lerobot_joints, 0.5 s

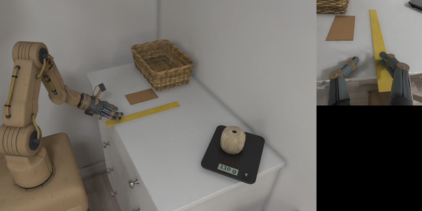R joints -58 36 127 92 -58 79, 379 191 19, 82 -10 -56, -5 -99 10, 44, tips 0 -29 122, 10 28 123, -10 29 123. Torso joints 413. Camera 168 -638 691, 34 72 -61, 90 -43 0
{"j1.pos": -57.5, "j2.pos": 36.3, "j3.pos": 126.7, "j4.pos": 92.0, "j5.pos": -58.4, "j6.pos": 78.6, "grip.pos": 41, "thumb_x.pos": 0.0, "thumb_y.pos": -29.4, "thumb_z.pos": 122.4, "index_x.pos": 9.7, "index_y.pos": 28.2, "index_z.pos": 123.4, "middle_x.pos": -9.7, "middle_y.pos": 28.9, "middle_z.pos": 123.4, "t1.pos": 413.1}

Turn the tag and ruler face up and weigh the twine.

{"j1.pos": -60.6, "j2.pos": 35.9, "j3.pos": 127.7, "j4.pos": 95.3, "j5.pos": -58.9, "j6.pos": 79.5, "grip.pos": 40, "thumb_x.pos": 0.0, "thumb_y.pos": -29.4, "thumb_z.pos": 122.4, "index_x.pos": 9.7, "index_y.pos": 28.5, "index_z.pos": 123.5, "middle_x.pos": -9.7, "middle_y.pos": 25.8, "middle_z.pos": 123.4, "t1.pos": 412.7}
